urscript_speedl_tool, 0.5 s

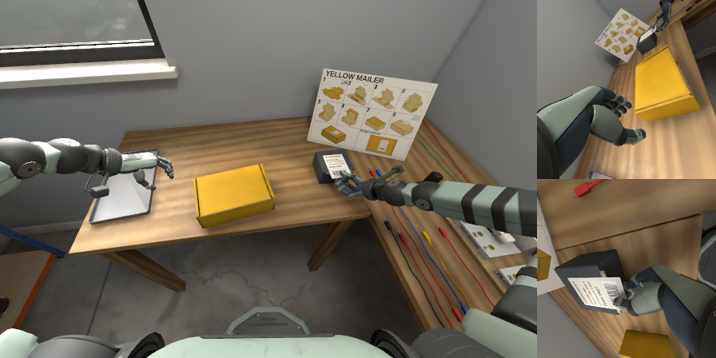R 260 548 446, -54 7 84, 4 100 -6, 6, tips 13 30 104, 17 49 105, 3 50 105, -11 46 102. L -303 446 345, 15 99 2, -69 12 -71, 42, tips 12 -12 104, 17 -66 106, 3 -67 105, -10 -68 102. Base. Head -1 52. Camera 624, 0 79 62, 100 0 0

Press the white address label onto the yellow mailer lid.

speedl(in_tool([0.000, 0.000, 0.000, 0.00, 0.00, 0.00]), a=5) # right
rq_move(255) # right
set_thumb([0.000, 0.009, 0.000]) # right
set_index([0.000, -0.010, 0.000]) # right
set_middle([0.000, -0.008, -0.001]) # right
set_ring([0.000, -0.009, 0.000]) # right
speedl(in_tool([0.000, 0.000, 0.000, 0.00, 0.00, 0.00]), a=5) # left
rq_move(122) # left
set_thumb([0.000, 0.000, 0.000]) # left
set_index([0.000, 0.000, 0.000]) # left
set_middle([0.000, 0.000, 0.000]) # left
set_ring([0.000, 0.000, 0.000]) # left
set_base([0.000, 0.000, 0.000])
set_head([0.00, 0.00])
